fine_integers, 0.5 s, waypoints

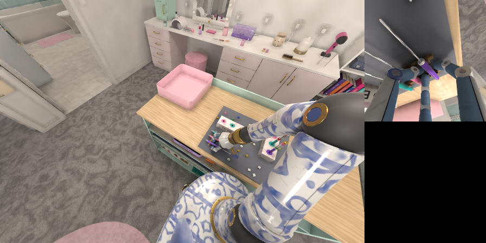R 365 189 27, 1 41 -91, -49 80 36, 21, tips 0 -11 145, 25 14 147, -14 8 146. Base. Camera -1 190 715, 47 31 -83, 55 -83 0
36452,18905,2709,-7428,28646,6156,2118,0,-1137,14475,2475,1403,14658,-1369,819,14647,0,0,0

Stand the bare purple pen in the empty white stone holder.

36384,18938,2545,-7422,28661,6177,1923,0,-1079,14630,2175,1253,14658,-1069,619,14647,-3,-11,-1
